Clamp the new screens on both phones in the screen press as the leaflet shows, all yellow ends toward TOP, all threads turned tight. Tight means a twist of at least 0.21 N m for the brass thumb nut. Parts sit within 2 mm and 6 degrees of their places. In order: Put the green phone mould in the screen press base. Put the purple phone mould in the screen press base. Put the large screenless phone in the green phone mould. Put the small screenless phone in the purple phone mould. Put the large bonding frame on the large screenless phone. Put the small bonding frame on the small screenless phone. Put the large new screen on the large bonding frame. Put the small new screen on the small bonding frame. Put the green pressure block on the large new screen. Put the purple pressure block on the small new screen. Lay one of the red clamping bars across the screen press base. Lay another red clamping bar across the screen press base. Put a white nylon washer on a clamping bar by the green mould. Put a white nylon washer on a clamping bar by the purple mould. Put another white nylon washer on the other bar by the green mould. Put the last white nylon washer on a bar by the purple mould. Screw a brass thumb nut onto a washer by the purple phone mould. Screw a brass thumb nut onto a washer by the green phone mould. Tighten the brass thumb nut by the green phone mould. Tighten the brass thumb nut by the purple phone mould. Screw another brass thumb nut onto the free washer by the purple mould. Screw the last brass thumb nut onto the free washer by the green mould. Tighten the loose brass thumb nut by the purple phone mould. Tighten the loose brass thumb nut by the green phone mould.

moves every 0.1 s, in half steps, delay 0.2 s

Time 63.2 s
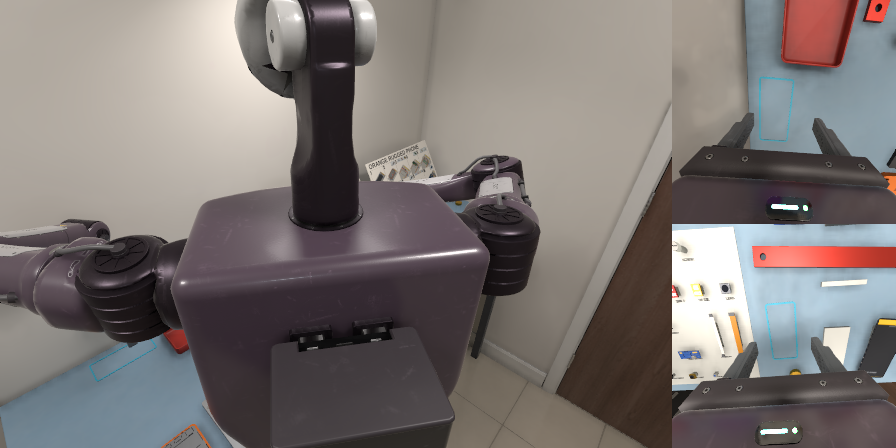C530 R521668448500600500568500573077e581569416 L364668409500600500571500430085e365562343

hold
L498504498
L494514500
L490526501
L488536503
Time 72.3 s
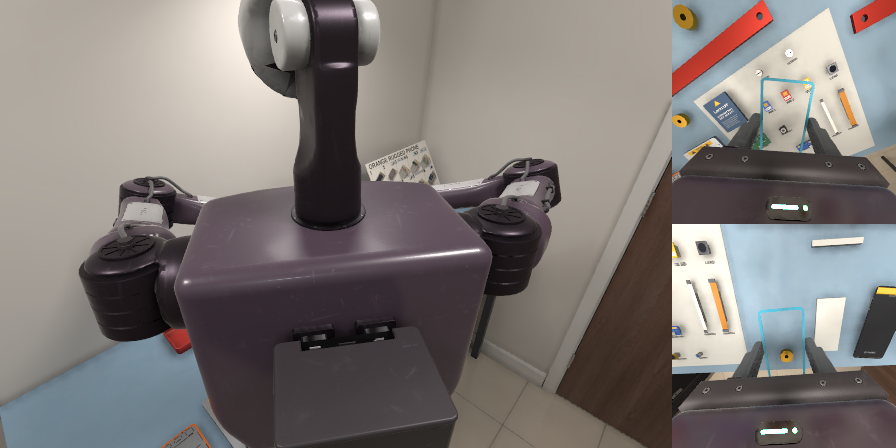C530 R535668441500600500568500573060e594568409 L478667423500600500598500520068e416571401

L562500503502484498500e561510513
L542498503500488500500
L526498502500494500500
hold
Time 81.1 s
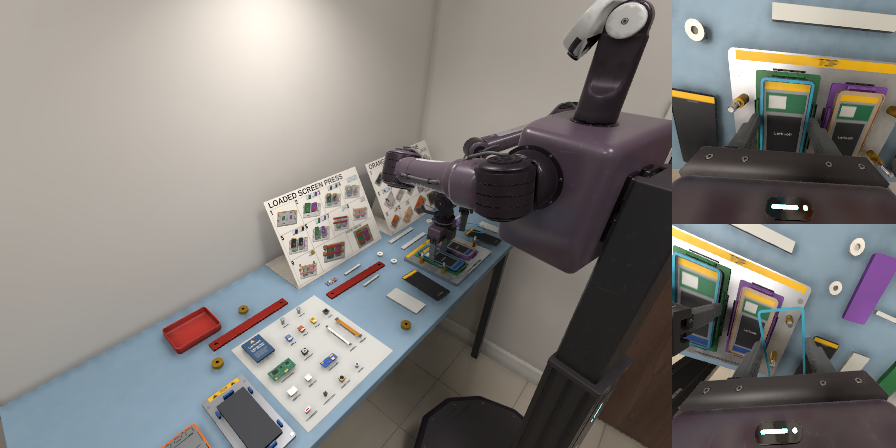C530 R615668536500600500531500595060e682568531 L587681508500600500571500571068e540579461

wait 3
L500500498500500500510
L500500496500500500508
L500498496
hold
hold
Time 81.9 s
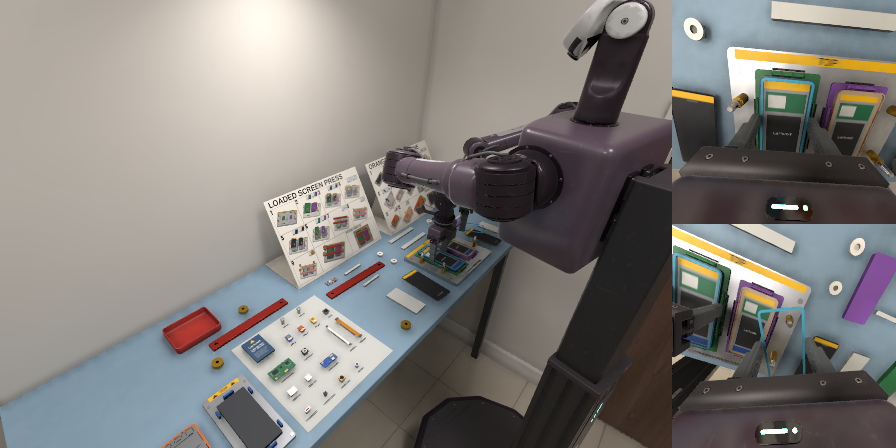C530 R615668536500600500531500595060e682568531 L587681508500600500571501571076e540579461

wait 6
L498490496502500500508
L498478496
L497464492
R498498496 L493456483
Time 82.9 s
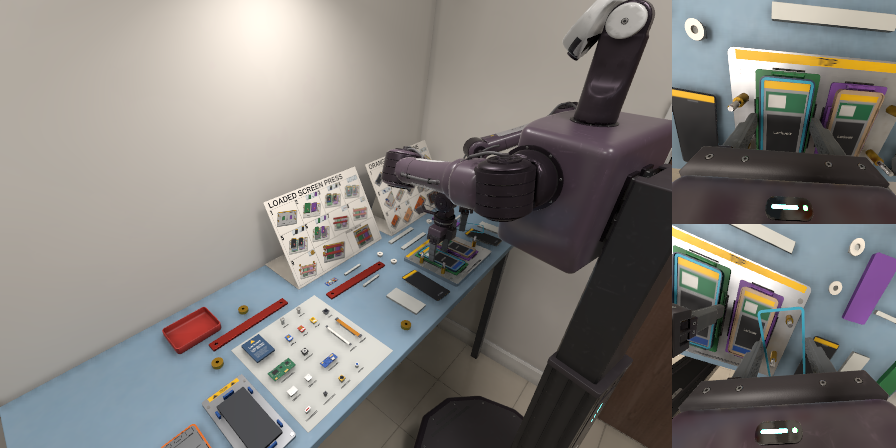C530 R615668536500600500531500595060e682568531 L587679508499600500571500571076e539578461

R495498492500506500500 L482456470500502500500
R489498485500514500500 L474462456498504500500
R480498474500526500500 L463474441500506498500
R473498466502536500500 L456486428500506498500
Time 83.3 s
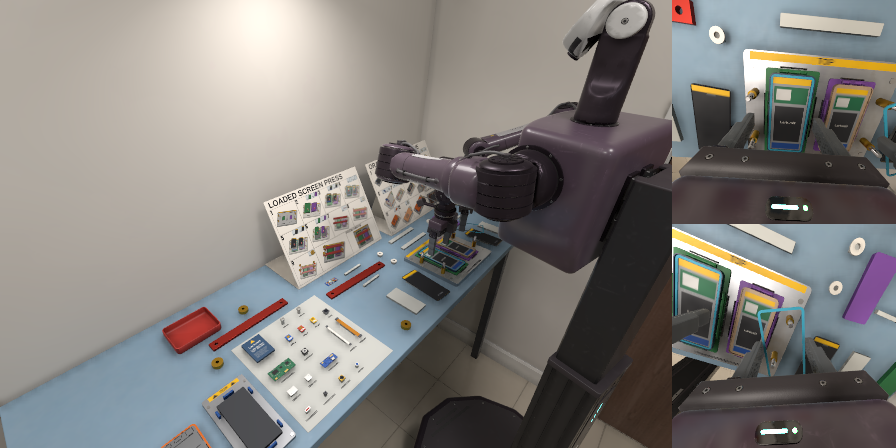C530 R615668536500600500535500594060e681569531 L585670503499600500572500570084e532573457

R467504459502540500500 L452496420498506500500e440488449
R469514459500540500500 L452498420498506500500e448486450
R476526470500532500500 L459500432500504500500
R486538479500522500500 L466500445500504500500
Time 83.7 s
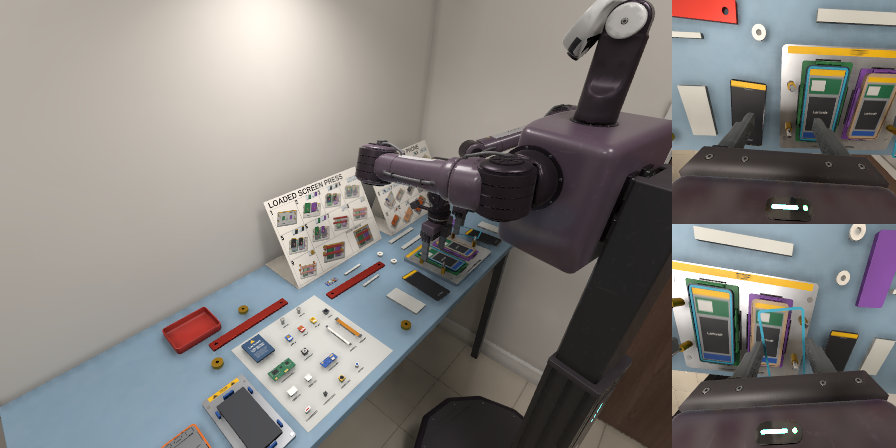C530 R608669528500600500559500581060e675572532 L575668488500600500575500566084e518571446

R493542489500512500500 L477500460
R498540496 L486500475
R500528498 L495500488500502502500
R500514498500500502500
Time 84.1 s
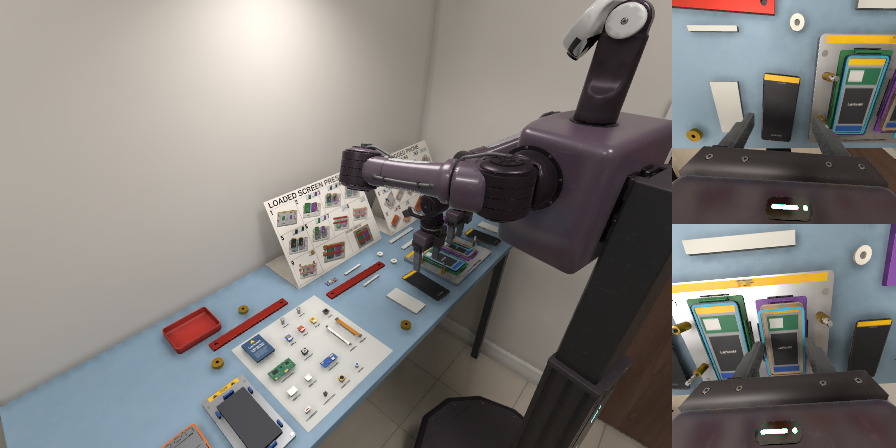C530 R605677525501600500570500571060e671577531 L568668477501600500576499565084e512570438

R502506498 L502498498500500500500
hold
L500498496
hold
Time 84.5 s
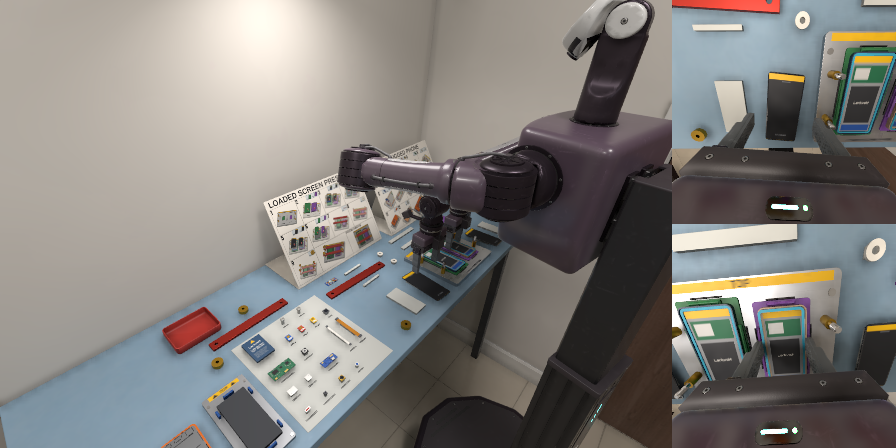C530 R605681525500600500570500571060e671578531 L568668476500600500577500564084e512570438

hold
hold
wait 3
R502498498
hold
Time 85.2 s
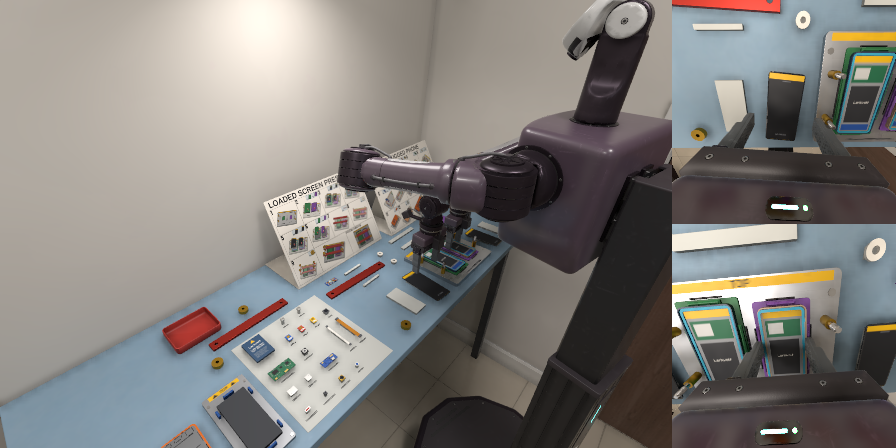C530 R605681525500600500570500571060e671578531 L568668476500600500577500564084e512570438

R500498500
hold
R500498498
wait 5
R500498498500500500510
R500498498500500500508
hold
hold
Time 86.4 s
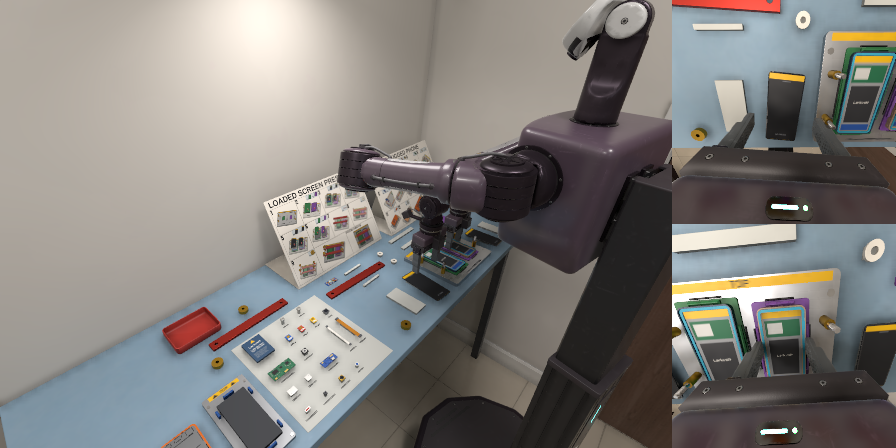C530 R605680525500600500570500571060e672578531 L568668476500600500577500564084e512570438

hold
hold
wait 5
R502488498500500500508
R502476498
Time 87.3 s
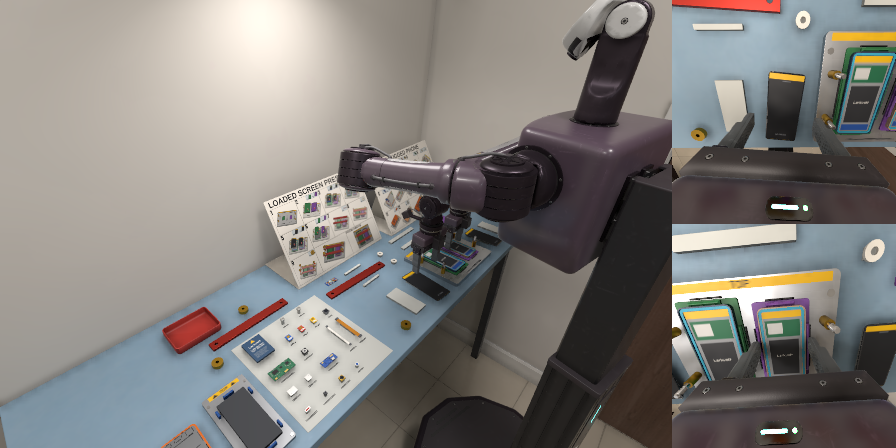C530 R605680525500600500570500571068e672578531 L568668476500600500577500564084e512570438

R506464500
R516454505
R531454517
R546462526
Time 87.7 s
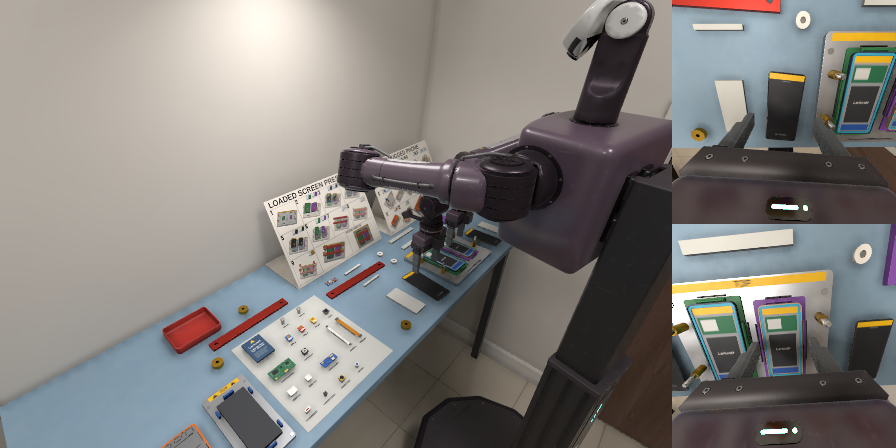C530 R607673526500600500570500571076e675575531 L568668476500600500577500564084e512570438

R563476535
R577490544500502500500e565480487
R580496549
R580498547
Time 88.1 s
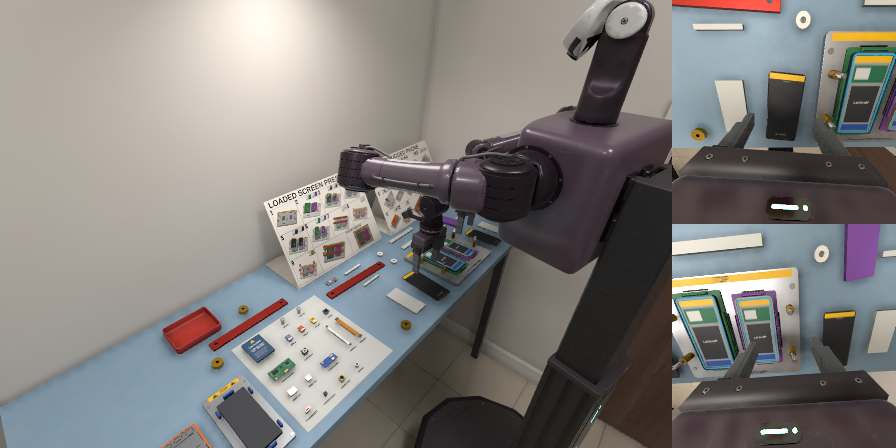C530 R620668534499600500570500571076e689570529 L568668476500600500577500564084e512570438

R571498540
R558498531
R540498521
R525500512
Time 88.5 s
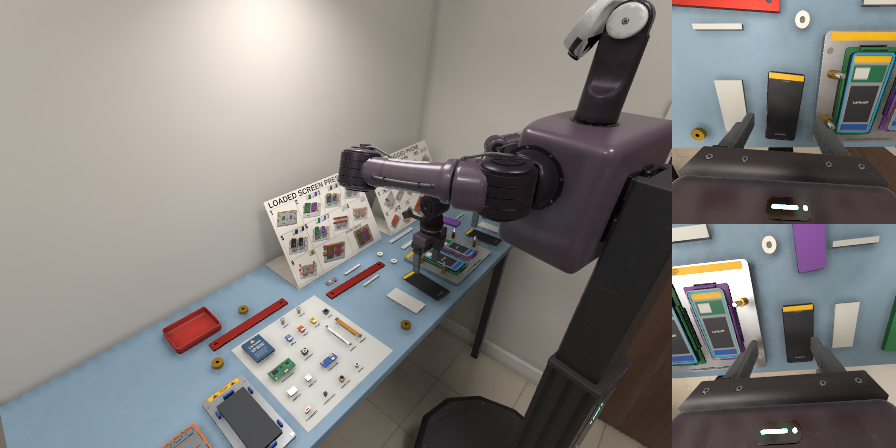C530 R636667543499600500571501571076e701568525 L568668476500600500577500564084e512570438

R512498505
hold
hold
hold
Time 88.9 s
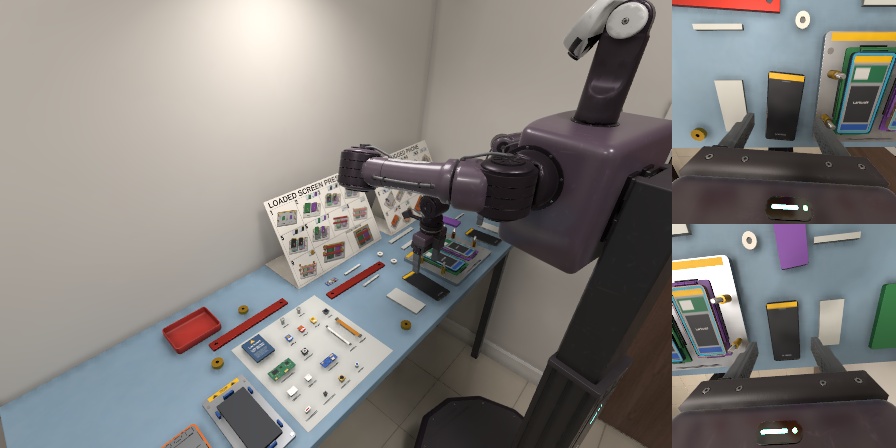C530 R639667546500600500571500571076e704568523 L568668476500600500577500564084e512570438

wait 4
R500508498 L498506498
R500518498 L498516498500502500500
R498530498 L498530498
R498542498 L498544498500502500500
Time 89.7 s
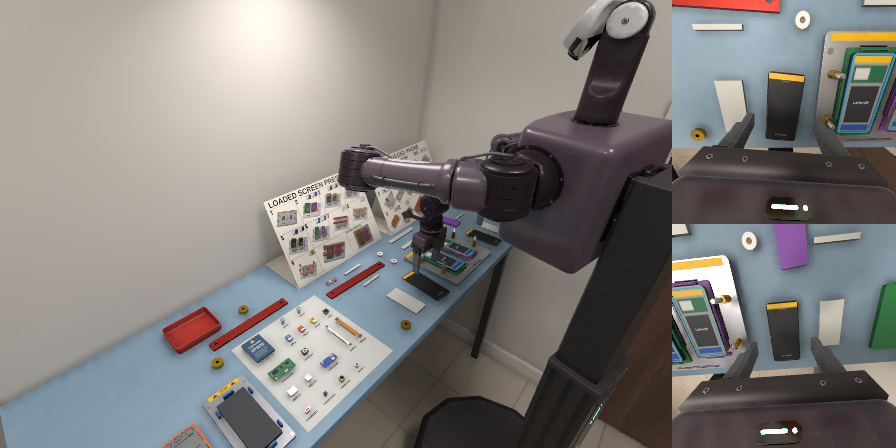C530 R640669546500600500571500571076e703569524 L568669476500600500577500564084e512571438

R500552498 L500552498
R498552500 L500554498
R500542498 L500544498
R500528496 L498532496
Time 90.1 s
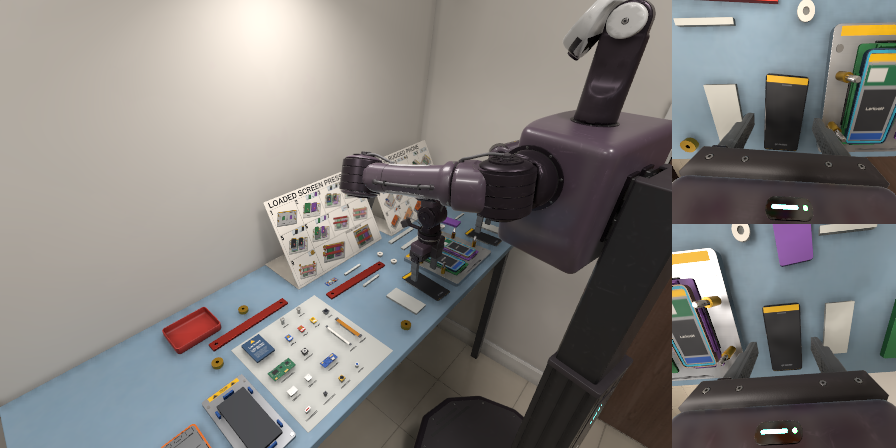C530 R639679546500600500571500571076e700573525 L568679476500600500578500563084e514577439

R500514496 L500518496
R500506498 L500508496
hold
hold
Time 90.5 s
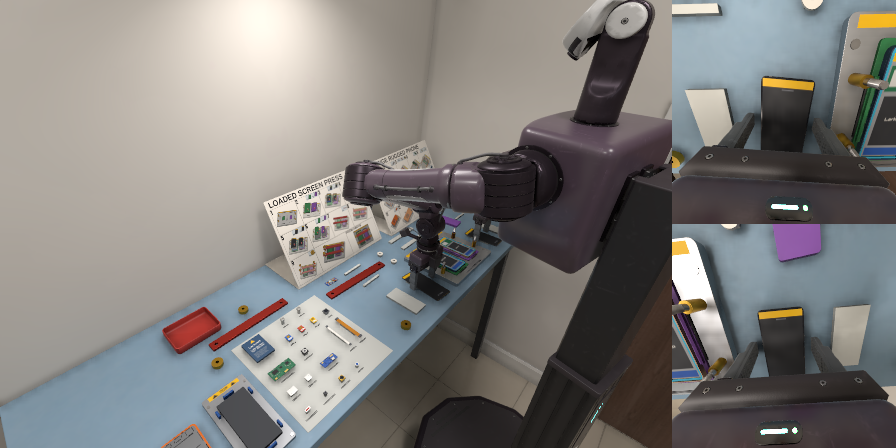C530 R639685546500600500571500571076e698575525 L567685476500600500578500563084e515580439

R498498498500500498479 L500498498500500500479
hold
hold
hold
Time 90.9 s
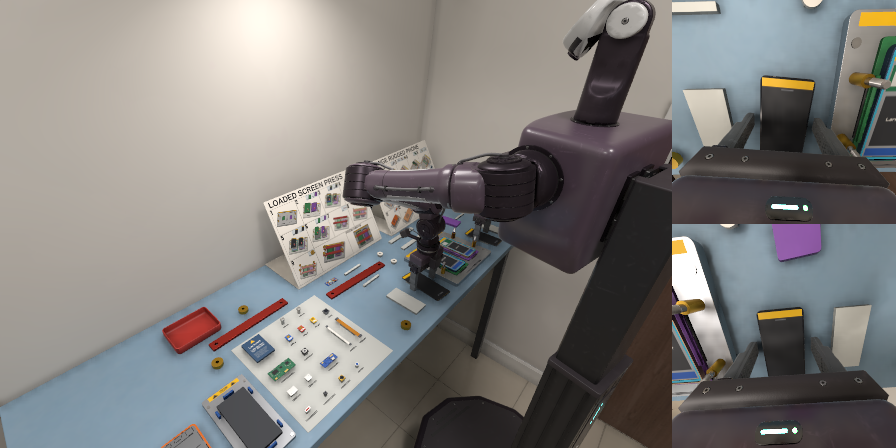C530 R639685546500600500571500571076e698575525 L568686476500600500578500563084e515580439

hold
hold
hold
hold
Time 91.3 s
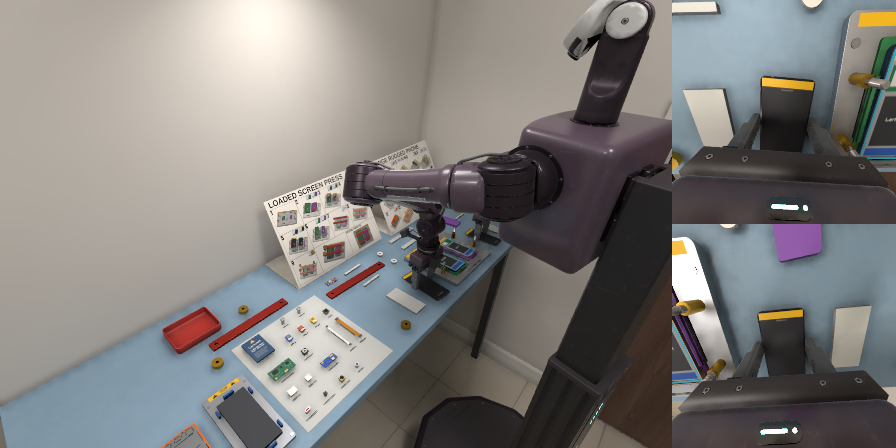C530 R639685546500600500571500571060e698575525 L568686476500600500578500563068e515580439

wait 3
R500488496 L498488498
R500476496e500488502 L498474498
R500460498e506480500 L500456498
R500446498e510476499 L504442502
R500440496 L513438515500498500500
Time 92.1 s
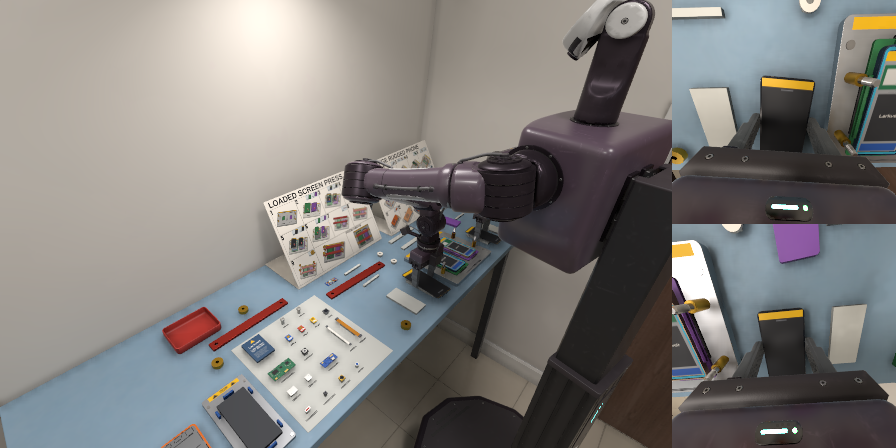C530 R639681546500600500571500571060e699572525 L568680476500600500578500563068e514577439

R500444498 L522444530500496500500
R500458498 L532460549500496500500e531480543
R500472498 L543478566500494500500e548490556
R500486498 L550490576500492500500e559498561
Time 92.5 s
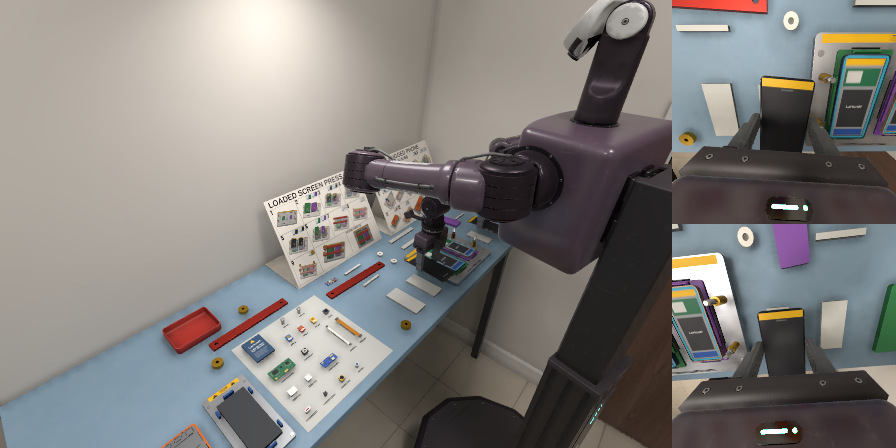C530 R639669546500600500571500571060e702568524 L572669483500600500576500565068e517572444

L554500579500492500500
L548508570502492500500
L540518555502494500500
L525530538502496500500
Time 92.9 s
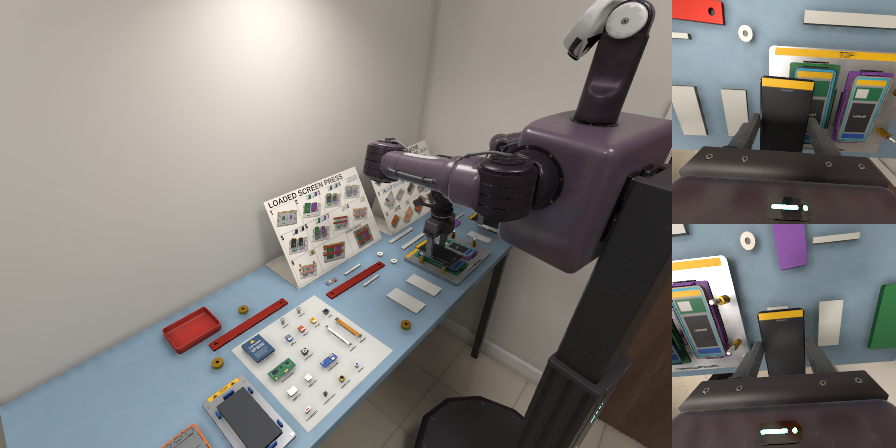C530 R640668546500600500571500571060e703567524 L584669501500600499572501569068e531573457

L516538523
L507538511
L500536500
L498524498
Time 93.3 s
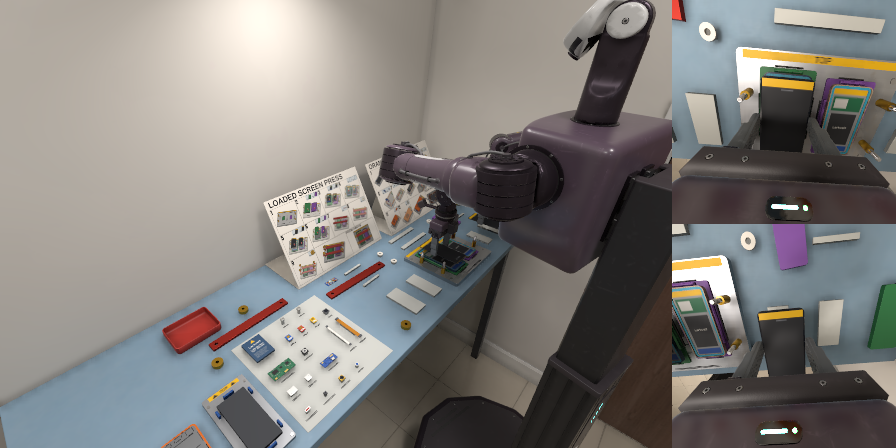C530 R639668546500600500571500571060e702567524 L588677507500600500571500571068e539578461

L500512496
hold
hold
hold
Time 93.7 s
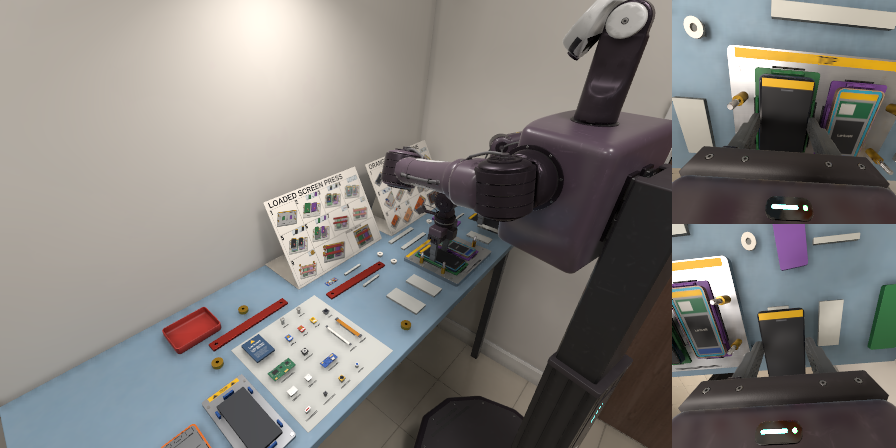C530 R639668546500600500571500571060e702567524 L588681507500600500571500571068e540580461

hold
hold
hold
hold
L498498496
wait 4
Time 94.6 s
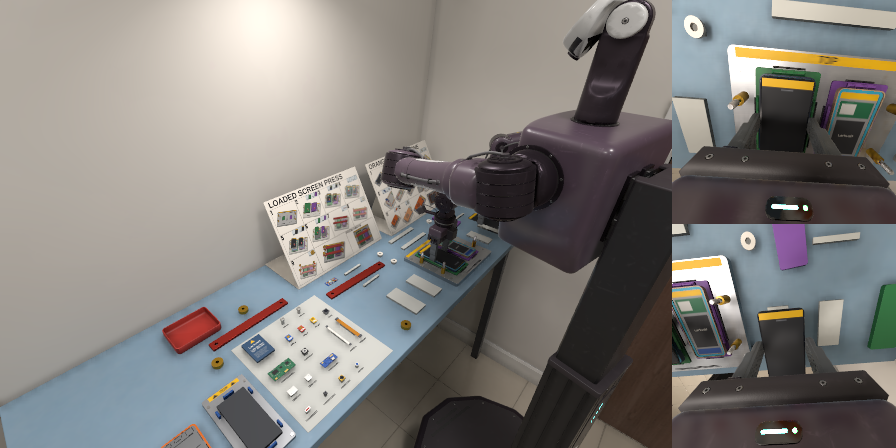C530 R639668546500600500571500571060e702567524 L588680507500600500571500571068e539580461

hold
hold
L498500498500498500510
L498500498500498500507
L500498496
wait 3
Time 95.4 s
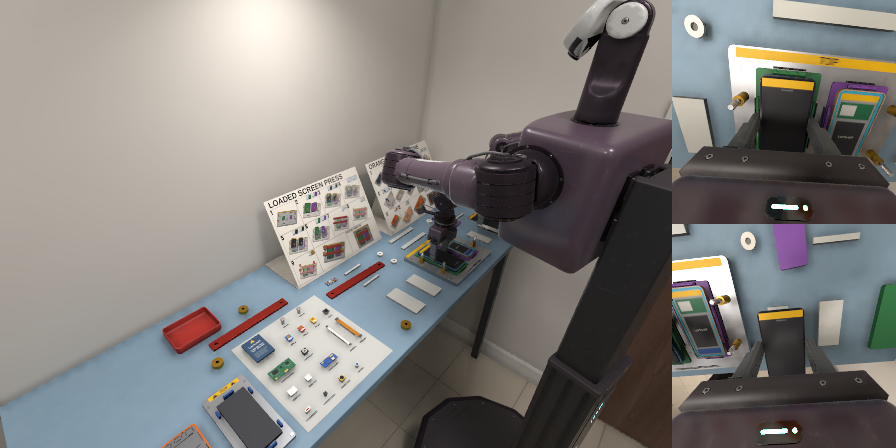C530 R639668546500600500571500571060e702567524 L588681507500600500570500571074e540580461

L498496498
L498494498
L498494496500500498469
hold
hold
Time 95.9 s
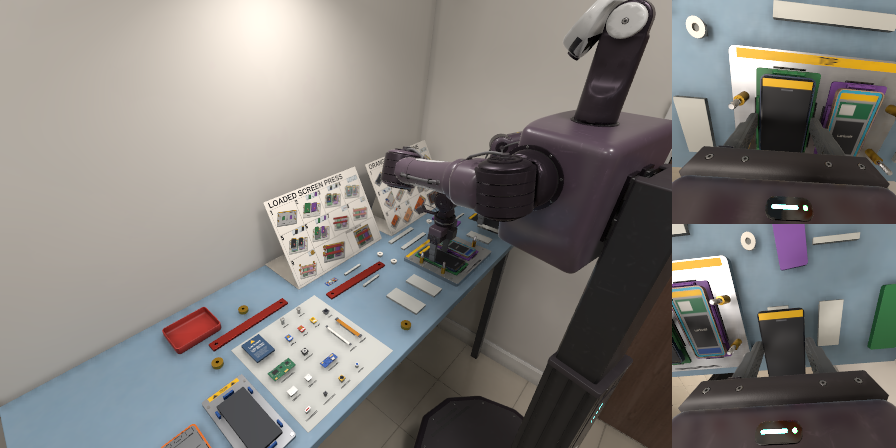C530 R639668546500600500571500571060e702567524 L588680507500600500570500571068e539579460

L500498498
L500500498
L500504496
L502506496
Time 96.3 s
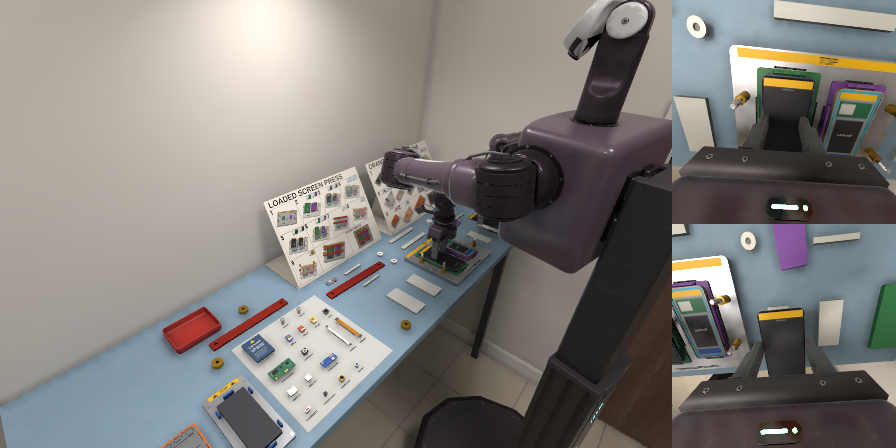C530 R639668546500600500571500571060e702567524 L587680507501600500570500571044e539579460

L506504497
L506500497
hold
L498500498
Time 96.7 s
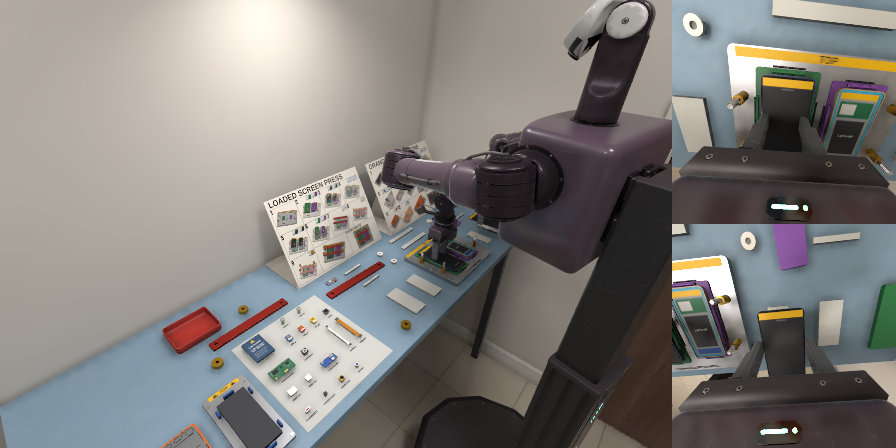C530 R639668546501600500571500571060e702567524 L588681507500600500570500571044e540580461

L488500497
L486500497
L490500497
L496500498
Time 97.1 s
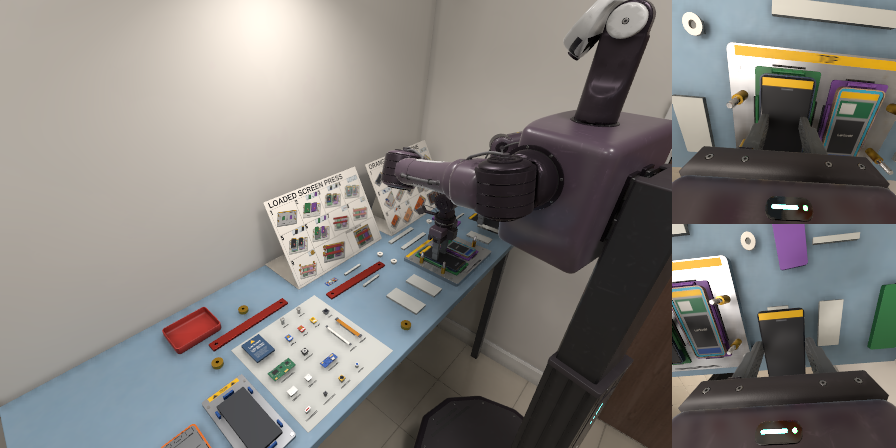C530 R640668546500600500571500571060e702568524 L587681507500600500570500571043e539580460

L500500498
L502500498
hold
L502500496
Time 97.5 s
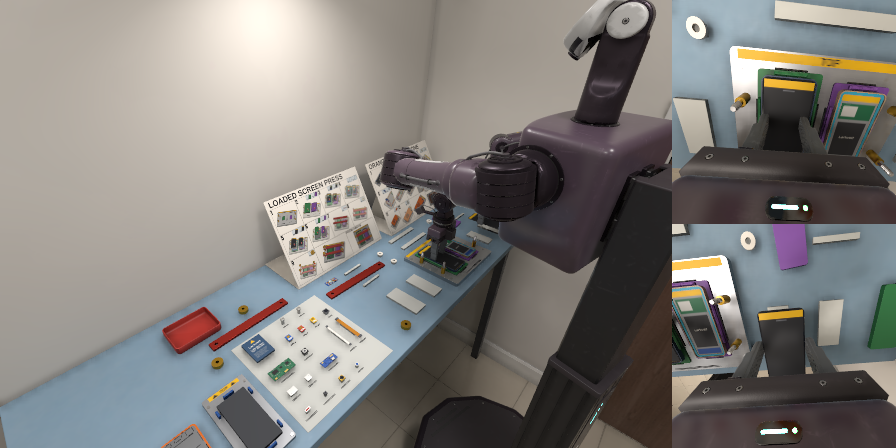C530 R639668546501600500571500571060e702568524 L587681507500600500570500571044e539580460

hold
hold
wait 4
R491498491 L500490498
R479498484 L498476496
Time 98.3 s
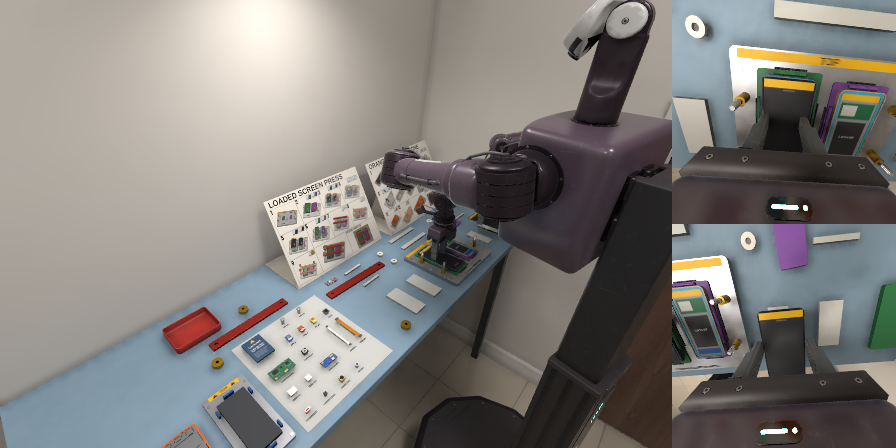C530 R639668546500600500571500571060e702567524 L587681507500600500570500571044e539580460

R464496475 L493460491500502500500
R449496466 L485452485500504500500
R433498456 L472454474500506500500
R422500449 L455462460500508500500
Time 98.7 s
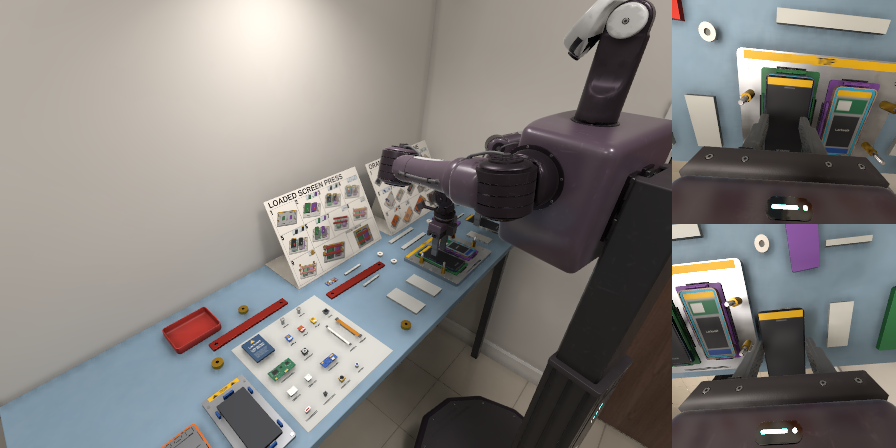C530 R632667541500600500571500571060e697568526 L586673506500600500571500570044e535576459

R420500447 L442476447500510500500
R422500449 L431490436500512500500e436480449
R431510456 L427498432500514500500
R445520463 L429500434500514500500
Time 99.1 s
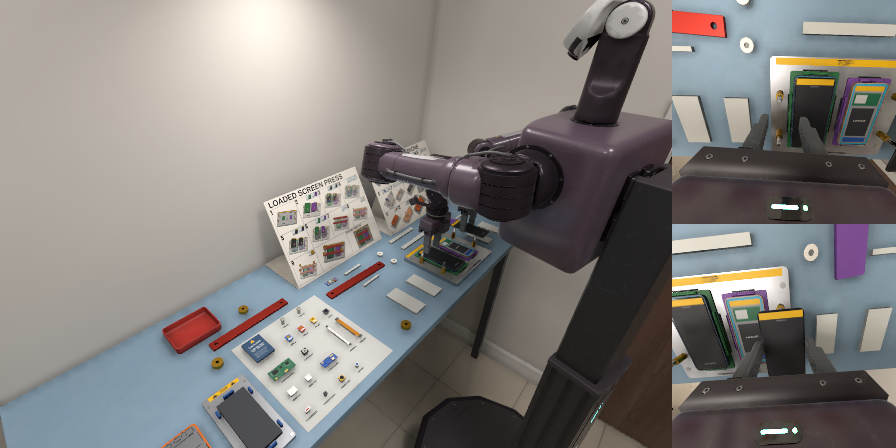C530 R614668531501600500571500571060e682571531 L573668495500600500576500565044e522571450

R464532475 L437500441500512500500
R477538482 L448498452500512500500
R491538491 L463500465498508500500
R500532498 L478500478498504500500
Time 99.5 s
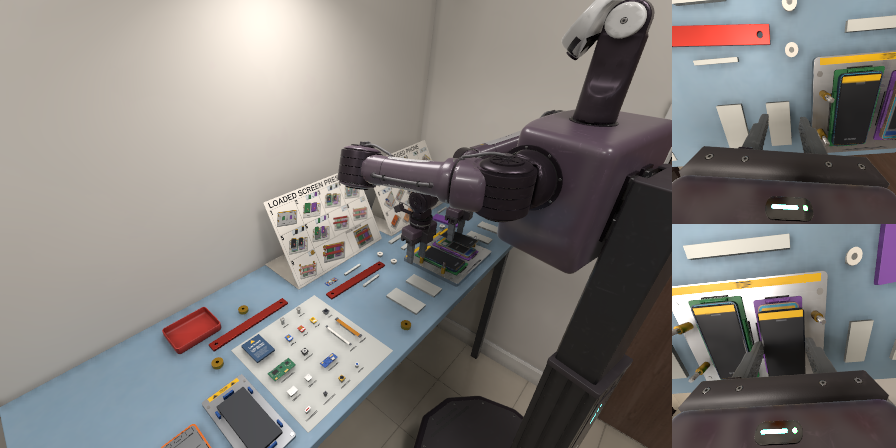C530 R605675525501600500571500571060e672576531 L559668482501600501583499556044e510568436

R502522500 L491498487
R502512498
hold
hold
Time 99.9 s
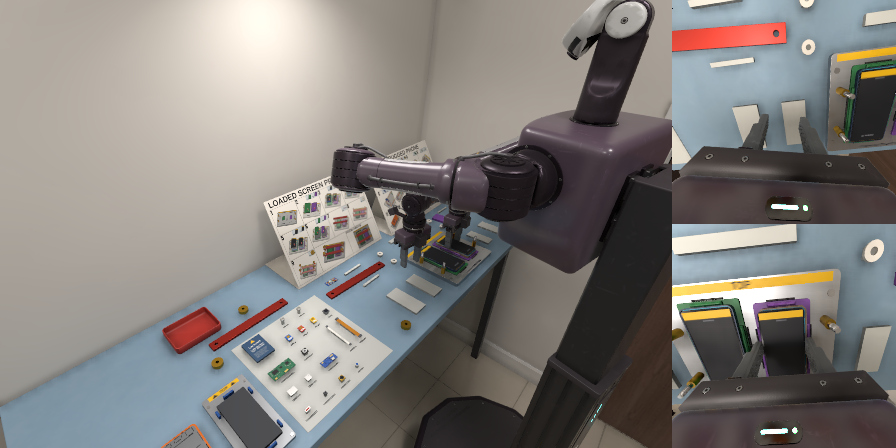C530 R605680525501600500571500571060e671579531 L556668479501600500584499555044e508568432

hold
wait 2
L502500500
hold
hold
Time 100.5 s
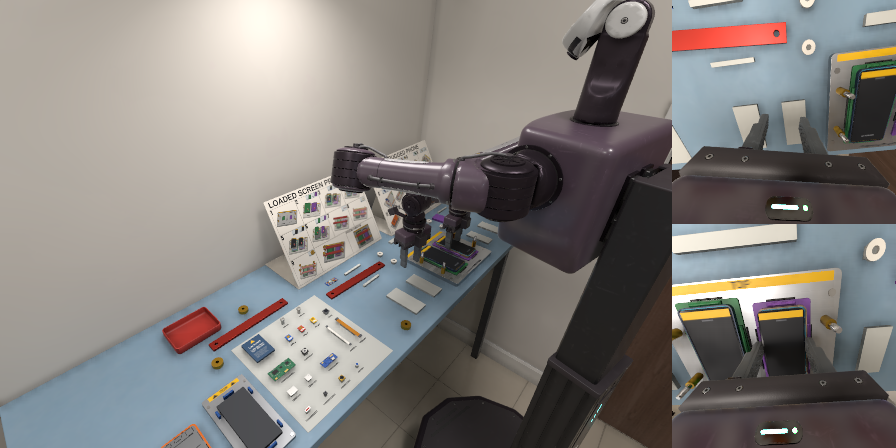C530 R605680525501600500571500571060e671579531 L556668480501600500584500555044e508568432

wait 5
R502498500
hold
hold
hold
hold
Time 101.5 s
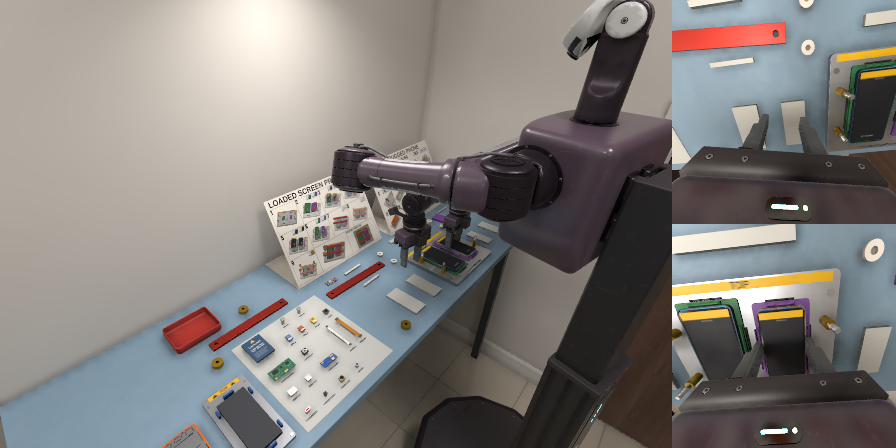C530 R605680525501600500571500571060e671579531 L556668480501600500584500555044e508568433

hold
hold
R500498500500500500510
R500498500500500500507
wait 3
R502500496
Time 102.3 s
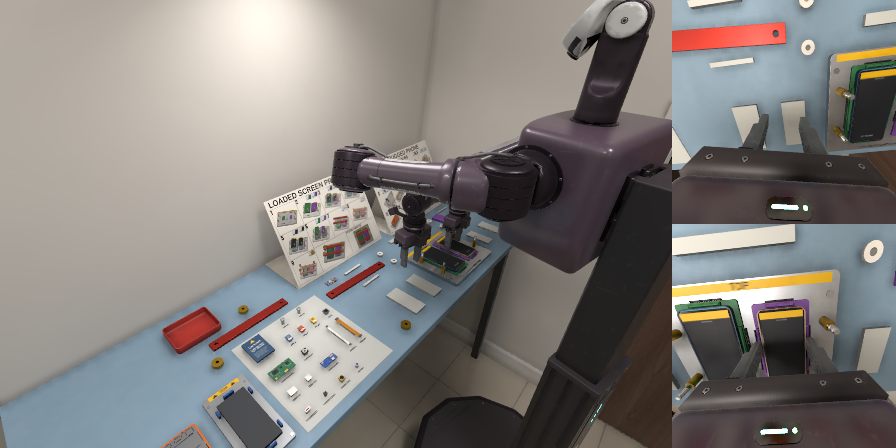C530 R605680525501600500571500571067e671579531 L556668480501600500584500555044e508568433

R502498496
R502494498e498494502
R500492500e498494502
Re496494502
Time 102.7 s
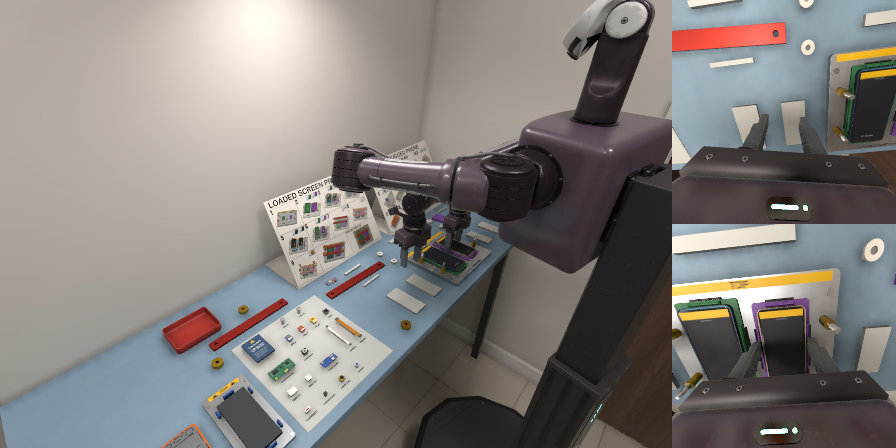C530 R605680525500600500571500571067e671578531 L556668480501600500584500555044e508568433

hold
hold
R500498498502500500469
hold
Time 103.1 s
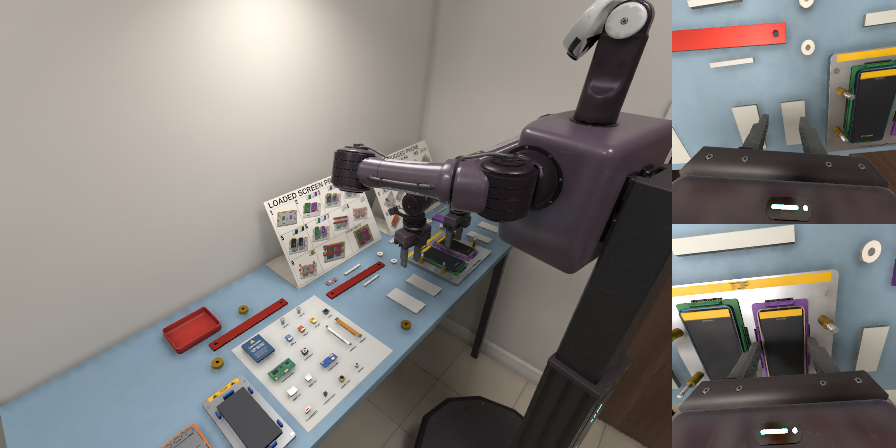C530 R605680525501600500571500571067e671577531 L556668480501600500584500555044e508568433

hold
hold
hold
hold
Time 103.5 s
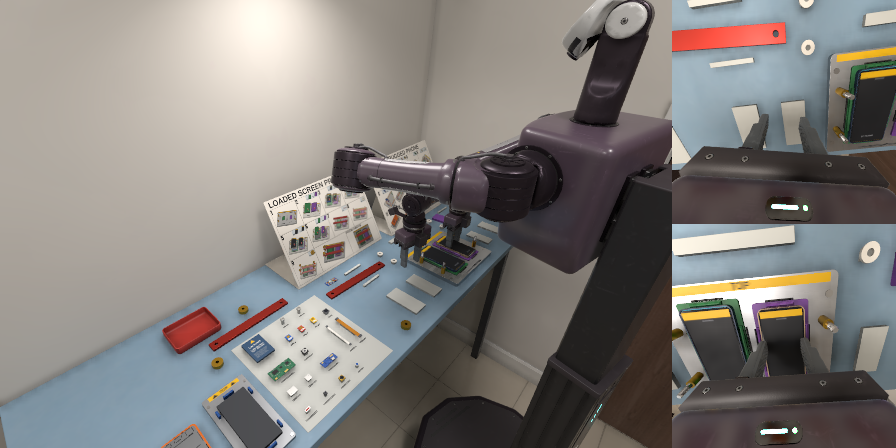C530 R605679525500600500571499571036e671577531 L556668480501600500584500555044e508568433

R500502498
R500506498
R504506496
R508502497
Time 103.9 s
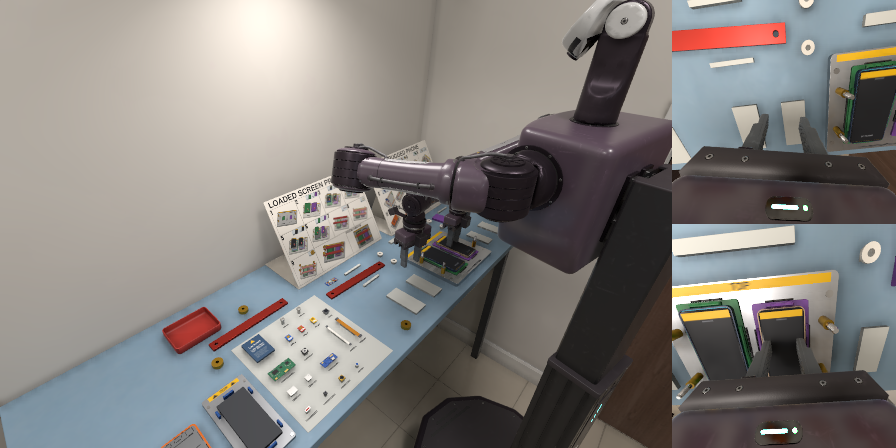C530 R605680525501600500571499571036e670578531 L556668480501600500584500555044e508568433

R508502497
R504500498
R498500498
R490500499500500500500
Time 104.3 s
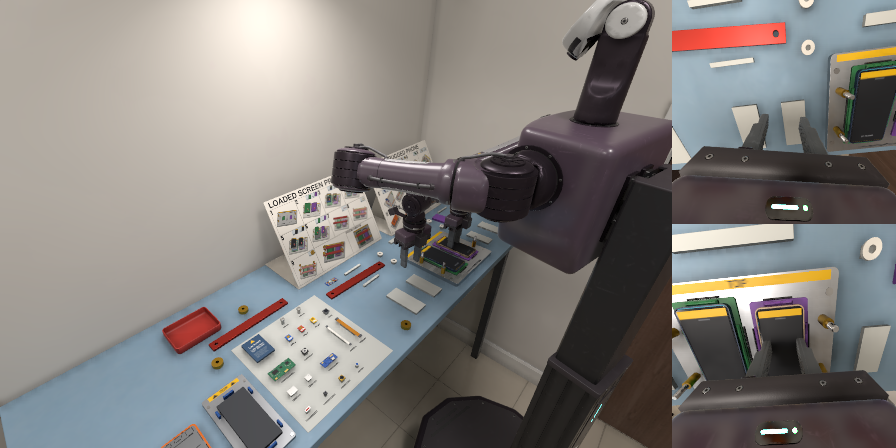C530 R606681525500600500571500571036e671578531 L556668480501600500584500555044e508568433

R488500499
hold
hold
R502500498
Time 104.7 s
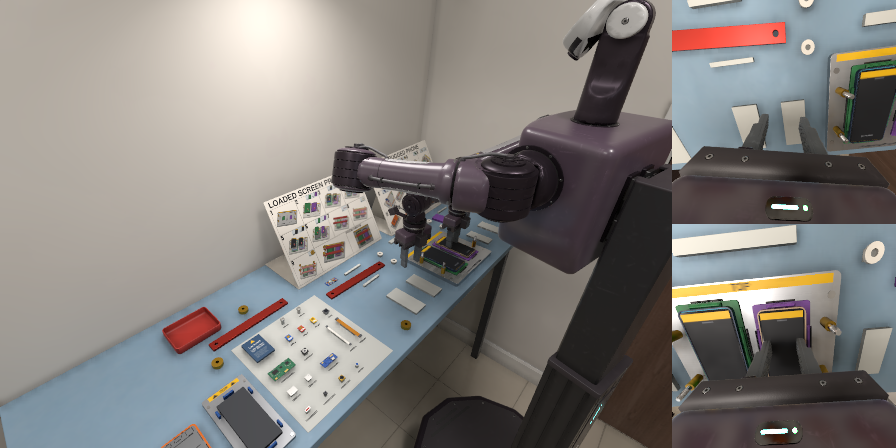C530 R605681525500600500571500571035e670578531 L556668480501600500584500555044e508568433

hold
hold
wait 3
R502488498500500500534
R504474498
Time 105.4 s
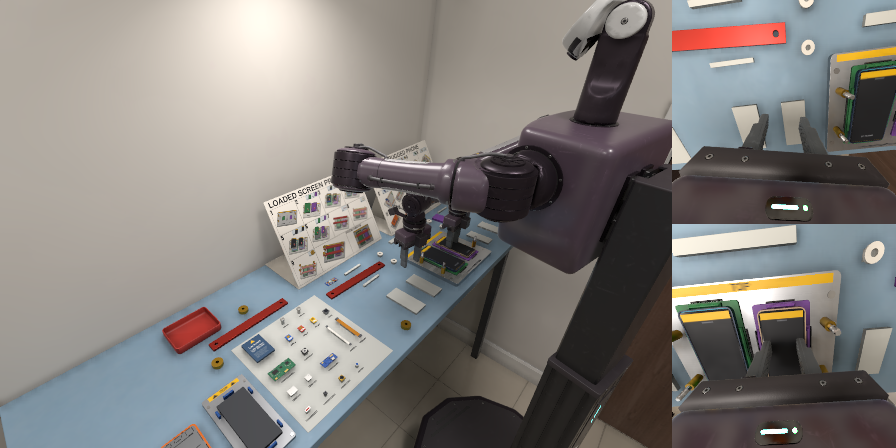C530 R605681525500600500571500571036e670578531 L556668480501600500584500555044e508568433

R508460503
R517452511
R532454523
R549462536
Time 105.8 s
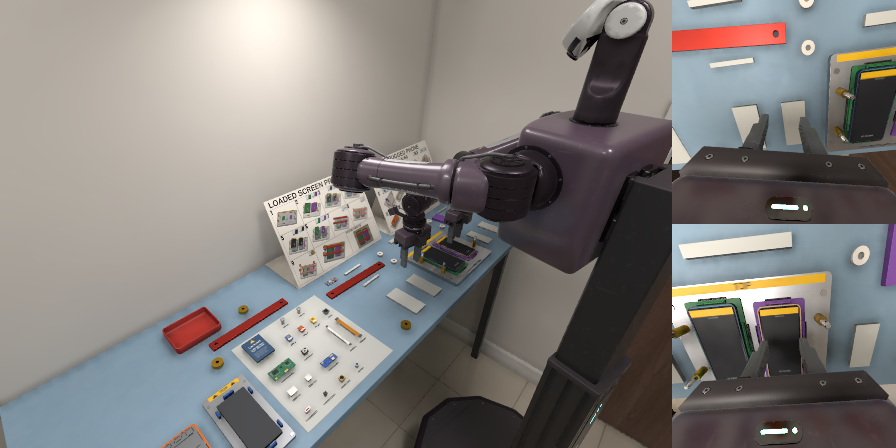C530 R607673526500600500571500571058e674574532 L556668480501600500584500555044e508568433

R566478550
R577490559
R581498561
R581500561
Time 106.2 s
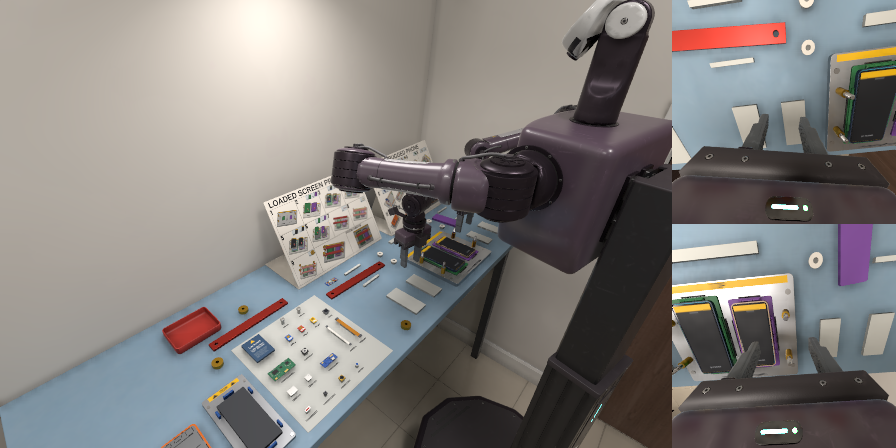C530 R620667537500600500571500571070e688570530 L556668480501600500584500555044e508568433

R581498561
R581498563e542484483
R581498563e533490485
R581498561e527496486
